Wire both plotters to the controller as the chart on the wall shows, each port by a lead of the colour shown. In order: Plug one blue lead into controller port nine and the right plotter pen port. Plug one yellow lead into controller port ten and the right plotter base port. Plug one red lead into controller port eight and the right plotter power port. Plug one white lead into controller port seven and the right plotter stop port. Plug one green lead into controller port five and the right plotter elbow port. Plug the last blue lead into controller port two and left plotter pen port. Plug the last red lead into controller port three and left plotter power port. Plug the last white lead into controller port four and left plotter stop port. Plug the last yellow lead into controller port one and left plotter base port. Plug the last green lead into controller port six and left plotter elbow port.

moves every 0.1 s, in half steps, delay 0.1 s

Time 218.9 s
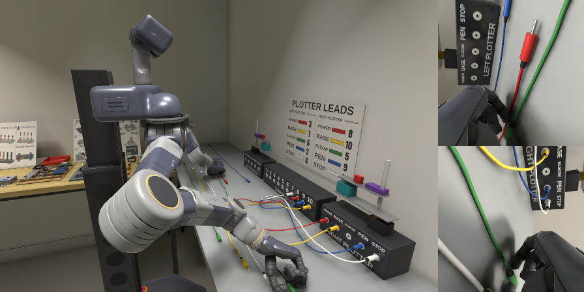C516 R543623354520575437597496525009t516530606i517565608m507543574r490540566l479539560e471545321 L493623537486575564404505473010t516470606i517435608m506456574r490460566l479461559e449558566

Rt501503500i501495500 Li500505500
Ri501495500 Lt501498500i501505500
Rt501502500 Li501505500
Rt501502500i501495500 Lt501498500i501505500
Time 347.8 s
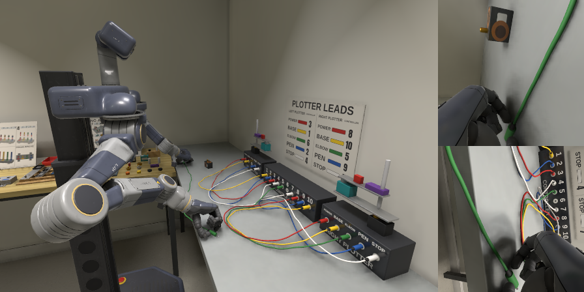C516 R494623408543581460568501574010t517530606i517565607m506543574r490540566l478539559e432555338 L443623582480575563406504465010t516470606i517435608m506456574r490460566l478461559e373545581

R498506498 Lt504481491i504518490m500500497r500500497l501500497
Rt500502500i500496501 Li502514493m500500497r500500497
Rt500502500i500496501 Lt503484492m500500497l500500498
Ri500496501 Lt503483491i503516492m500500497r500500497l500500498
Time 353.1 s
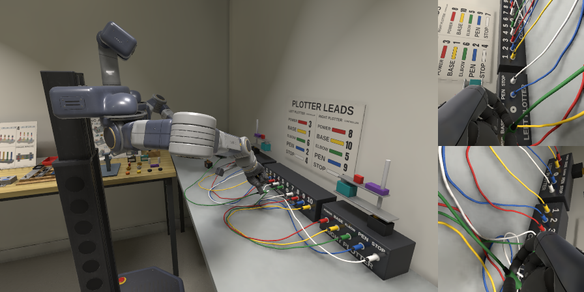C516 R542603443552583480504521598000t518536606i518557608m507545563r490543556l478542551e485527361 L507601545557571541429519567001t515464606i518442608m506455563r490457555l478458550e406528585

R526502540509478506500t500509495i502491495 L553506481501528506500
R526502538509480506500t500512494i502489494 L550506484501528506500
R527504531507480507500t501511494i502490494 L549504488501528506500
R528504527507480507500t501510495i502491495m500500501l500500501 L546508495504526507500
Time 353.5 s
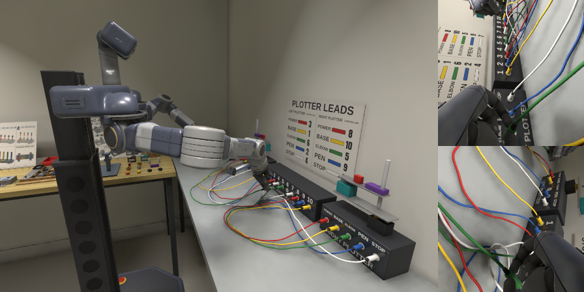C516 R548604452549587493488514598001t518536606i518557608m507546562r490544555l478542550e489534365 L519603541562574528444515582001t515464606i518442608m506455563r490457555l478458550e416527583

R529506521507480505500t501512494i502489494 L541510500505524507500
R528510519507482505500t501511494i502490494 L539512503505524507500
R527514515505484505500t501509495i502491495l501500500e519534537 L535514503505522507500
R527516511505486505500r500499500e517526535 L529516504507518507500t505482489i504517488
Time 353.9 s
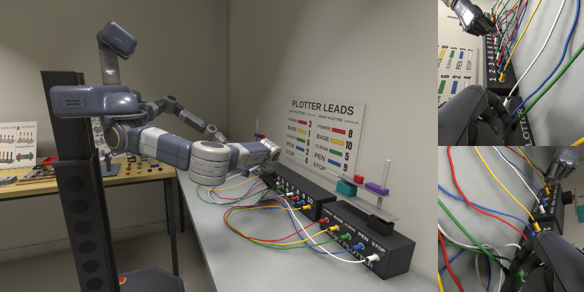C516 R554606457546589504475509596001t518536606i518557608m507546562r490544555l477542551e492545371 L528606541562576520458510590001t516464607i518442608m506455563r490457555l478458550e425529580

R522516510505488505500e512528532 L525516505507514507500t505483489i504516488m500500499
R518516507505492503500 L522514506507512505500t504487493i503512492
R515516503502494502500 L515514505505510503500t502491495i502509495
R513514504500496500500 L511514504500506502500i502508495
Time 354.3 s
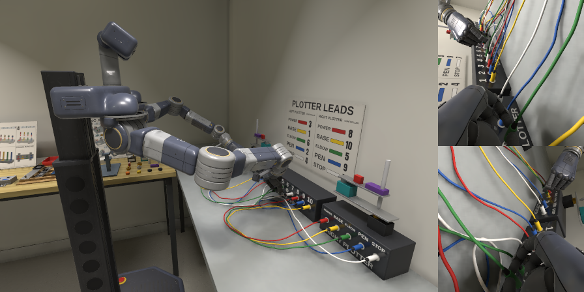C516 R560611460541590512465504594001t518536606i519557608m507546563r490543555l478542550e495551377 L535610543560578517470502595002t518465607i518443607m507455562r490457555l478458550e433531577

R507508503500498500500 L504508501500504500500
hold
L498498498
hold
L500498500
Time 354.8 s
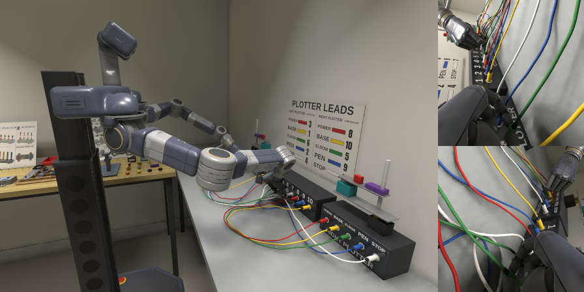C516 R561612460541590512464503593001t518536606i519557608m507546563r490543555l478542550e496553380 L536612543560578515473502596002t518465607i519443607m507455562r490457555l478458550e434533576

R504502501499502504500 L506498501498500509500
R509504502497504507500 L510496500495500515500
R511502502497504505500 L511496502496500511500
R511500502t500511494i501490494 L509498502
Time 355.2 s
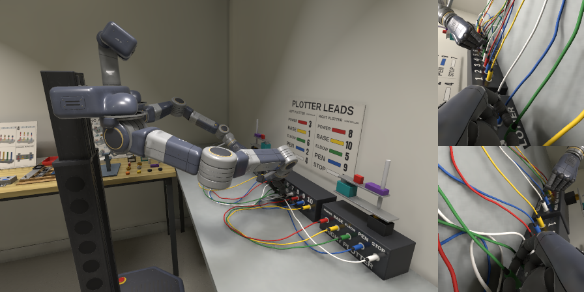C516 R562613460538592511465503594001t518536606i519557608m507546563r490543555l478542550e497553382 L537612543556582514473502596002t518465607i519443607m507455562r490457555l478458550e438532574

R511500502t501513493i502488493 L509500502
R511502502t501515492i503486492 L508498500
R509502502t502517490i504485490 L507498503
R508502500t502519488i504483488 L507498503
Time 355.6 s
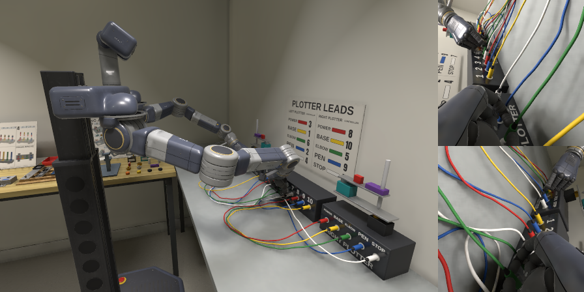C516 R564612461538592510466504594001t518536606i518557608m507546563r490543555l478542550e498552385 L539611543554583513473502596002t518465607i519443607m507455562r490457555l478458550e440532573

R508502500t502521486i504481487
hold
L502500502
hold
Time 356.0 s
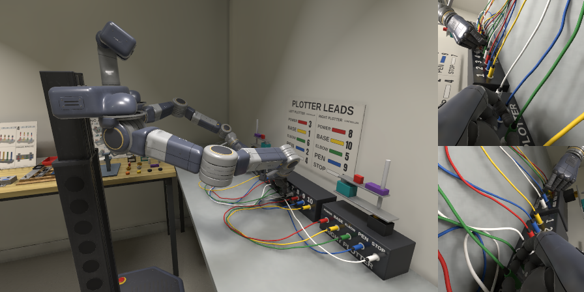C516 R564612461538592510466504594000t519536606i519557608m507546563r490543555l478542550e498552385 L540611544554583513473503596001t518465607i519443607m507455562r490457555l478458550e440533573

Lt500488493i501509494m500500501
Lt501485491i502512493
L502500502t501483490i502514492
L505500503t501482488i503516490
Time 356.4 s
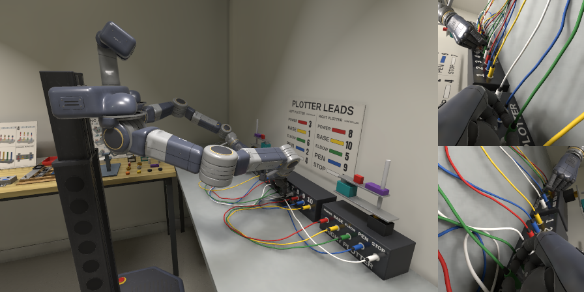C516 R564612461538592510466504594000t519536606i519557608m507546563r490543555l478542550e498552385 L540611544554583513473503596001t518465606i518443607m506455563r490457555l478458550e440533572

L505502505t502480487i504517489
R506504501 L507502505
L509500504
L509500506
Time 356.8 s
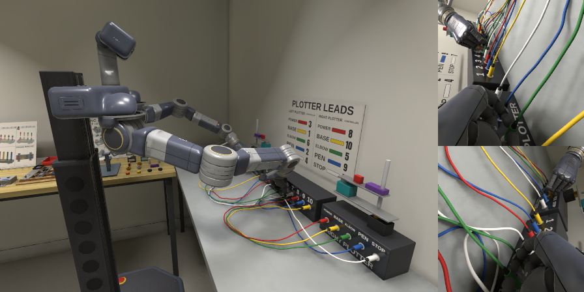C516 R564612461538592510466504594000t519536606i519557608m507546563r490543555l478542550e498552385 L541611544554583513473502596001t518465607i519443607m506455563r490457555l478458550e441533572

hold
hold
R500504500t501519488i504483489 L505502505
R495502497t500517490i503485490
R489502496t500515491i503487491 L505500505
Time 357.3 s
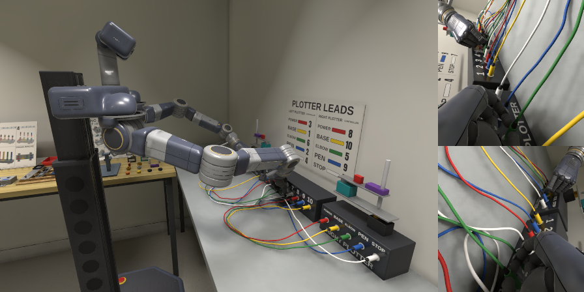C516 R564612461539592510466504594000t519536607i519557608m507546563r490543555l478542550e498553385 L541611544554583513473503596001t519465607i519442607m506455563r490457555l478458550e441534572

R483500495t500513492i502488492
R481498496t500511494i502490494 Lt500480486
R483498495t501507497i500493497e498494490
Rt501504499i496495498
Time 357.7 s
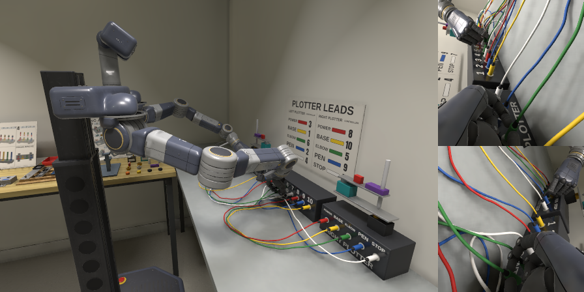C516 R562612460538592510466504594000t516537605i523556608m507546563r490543555l478542550e497553382 L542611544554583513473502596001t519465607i519443607m506455563r490457555l478458550e441533572

hold
hold
R498498500m500499500
Rr500500501 Lt499484490i503514492
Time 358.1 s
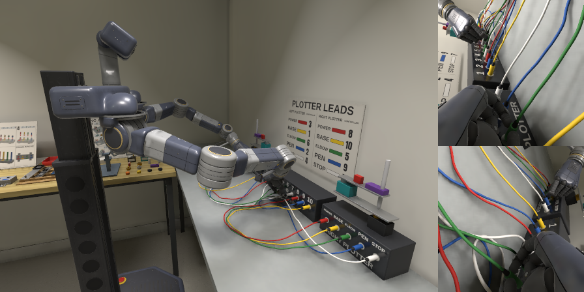C516 R561612460538592510466504594001t516536607i518557609m507546563r490543555l478542550e497552381 L542611544554583513473502596001t519465607i519442607m506455563r490457555l478458550e441533572

Rl500500501 L500498502t499494497i501505498
Ri501495497m500500501 L496498499t500501500i500499500
L491500496498498502500t500502500i500498500
L485502495499498506500t500503500i499497500
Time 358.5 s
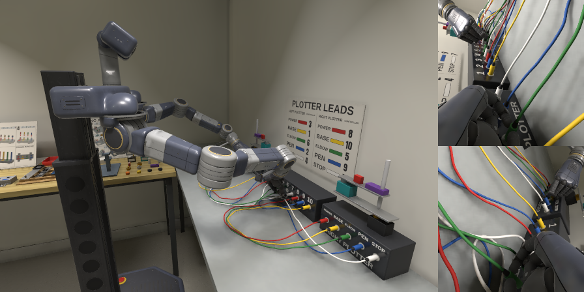C516 R561612460538592510466504594001t516535607i518557609m507545563r490543556l478542551e497552381 L541611544554583513472503596002t519465607i519442607m506455563r490457555l478458550e441533572

L478502492499496506500t501503500
L476502492499496506500
L483502495t500501500i500499500m500501503r500501502l500501501
Lt499500500m500501506r500502506l501502505
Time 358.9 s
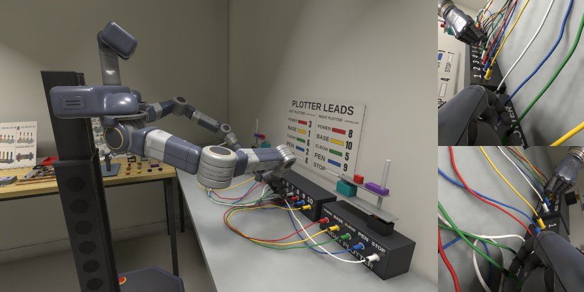C516 R561612460538592510466504594001t516535607i518557609m507545563r490543556l478542551e497552381 L537612543550586514470502595006t520468607i518439607m506455563r490457555l478458550e440530572

Lt498500500r500502504l500501504
Li500499501m500500506r500502507l501502504
Lm500501505l500501504
Lm500500502r500501505l501501504
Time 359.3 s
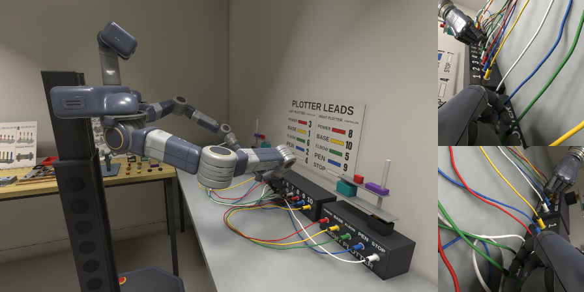C516 R561612460538592510466504594001t516535607i518557609m507545563r490543556l478542551e497552381 L537612543549586514470502595006t518468607i518438608m507456570r490460562l479461555e440530573

Lm500500502r500500502
L498496498m500500502r500500501
Lr500500501l500500501
hold
hold
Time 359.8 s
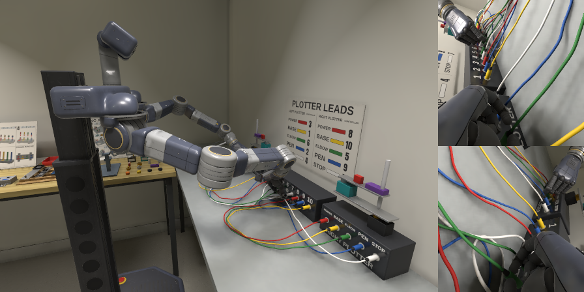C516 R561612460538592510466504594001t516535607i518557609m507545563r490543556l478542551e496552381 L537612543550586514470502595006t518468607i518438608m507456574r490460566l479461559e440530573

L502498500
L504500499
hold
hold
hold
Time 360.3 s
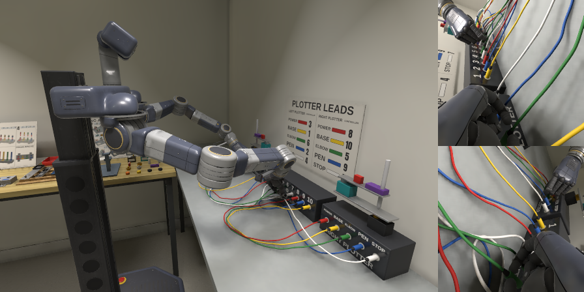C516 R561612460538592510466504594001t516535607i518557609m507545563r490543556l478542551e496552381 L538612543550586514470502595006t518468607i518438608m507456574r490460566l479461559e441530572

Lt500495500i501505500
hold
Li500506500
Li500505500
Lt500503500i500505500
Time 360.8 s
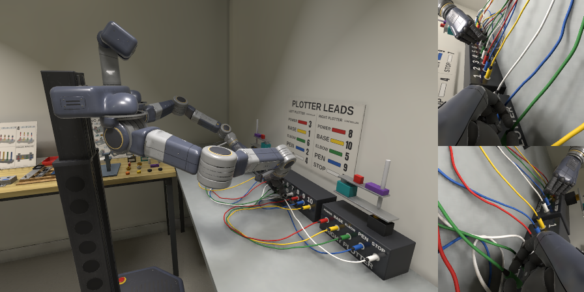C516 R561612460538592510466504594001t516535607i518557609m507545563r490543556l478542551e496552381 L538612543550586514470502595000t518464607i519444608m507456574r490460566l479461559e441530572

Lt500500498i501503498
Lt501491494i502509493m500500498r500500498l500499498
Lt502482489i503514489m500500497r500500497l501500497
L500498500t503480488i504518487m500500497l501499497
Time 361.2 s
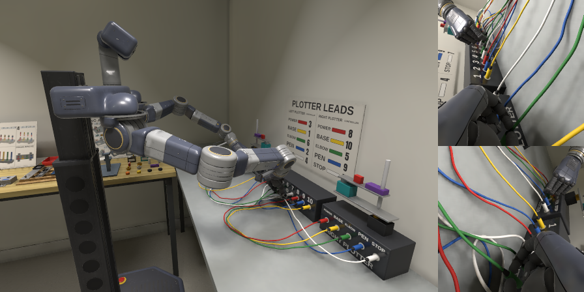C516 R561612460538592510466504594001t516535607i518557609m507545563r490543556l478542551e496552381 L538612543550586514470502595000t518464605i519447607m507456573r490460565l478461558e441530572

L505496503t502483490i504516489m500500497r500500497l501499497
L507494507t501488494i502512493m500500497r500500497
L512494510m500500497r500500497l500500498
L517494513t502487493i503513492m500500497r500500497l500500498
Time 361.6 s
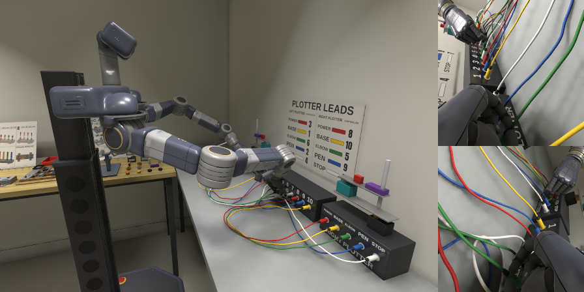C516 R560612460538592510466504594001t516535607i518557609m507545563r490543556l478542551e496552381 L538612543549586513471502596000t518463605i520448607m507456569r490460561l479460555e441530572

L521494514t502485491i503515490m500500497l500500498
L524492518t501483490i503517488m500500497r500499497l500499498
L526492519t502482490m500500497l500499498
L527490521
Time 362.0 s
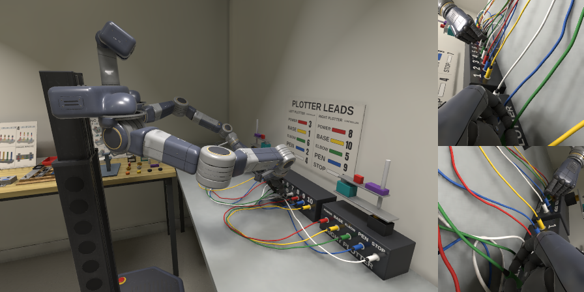C516 R560612460538592510466504594001t516535607i518557609m507545563r490543556l478542551e497552381 L539612543549586513471502596000t519462604i520448606m507456565r490459558l479459552e442532571

Lm500499498r499499499l500499499
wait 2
L522490516r500499499
Le502518500
Le495530505
